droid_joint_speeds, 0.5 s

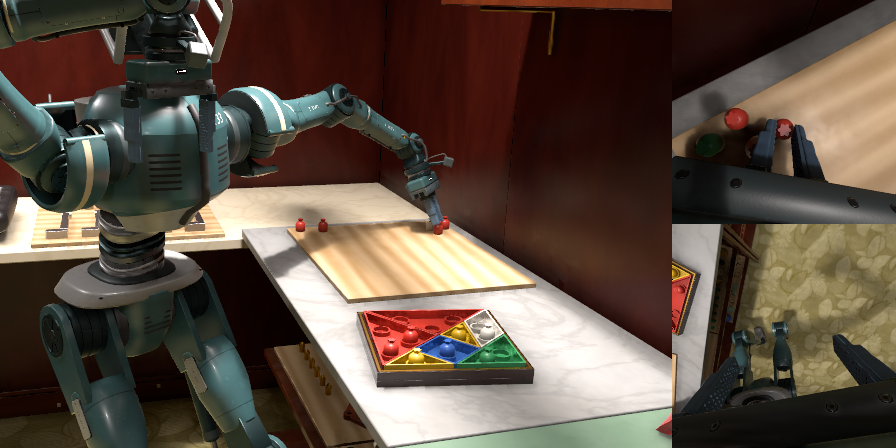R joints 153 46 -118 104 -46 100 -128, 355 -217 399, 0 0 -100, 0 -100 0, 110. L joints 62 106 -122 41 -7 54 -80, 99 831 51, 41 13 -90, 29 -96 0, 19. Torso joints 366. Base. Camera 1242 -884 600, -63 73 -27, 75 66 3

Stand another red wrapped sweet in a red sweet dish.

[0.00, 0.00, 0.00, 0.00, 0.00, 0.00, 0.00, 0.00, 0.00, 0.00, 0.00, 0.00, 0.00, 0.00, 0.00, 1.00, 0.000, 0.000, 0.000, 0.000]
